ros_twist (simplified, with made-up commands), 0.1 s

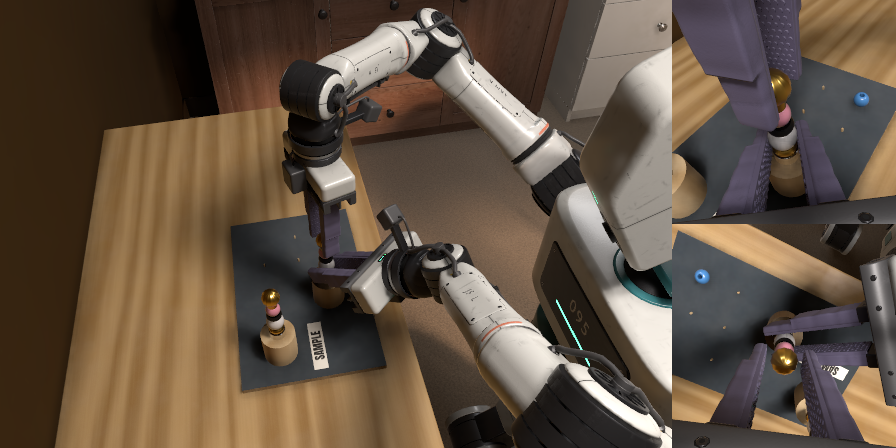R 440 -217 154, 0 0 -100, -30 96 0, 35. L 443 -220 79, 56 -61 -57, -74 -68 0, 24. Base. Camera 490 364 807, -8 -68 -73, -99 16 -4

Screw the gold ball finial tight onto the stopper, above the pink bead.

right_twist: {linear: {x: 0.000, y: 0.000, z: 0.000}, angular: {x: 0.00, y: 0.00, z: 2.01}}
right_gripper: {position: 0.035}
left_twist: {linear: {x: 0.000, y: 0.000, z: 0.000}, angular: {x: 0.00, y: 0.00, z: 0.00}}
left_gripper: {position: 0.011}
cmd_vel: {linear: {x: 0.000, y: 0.000}, angular: {z: 0.00}}
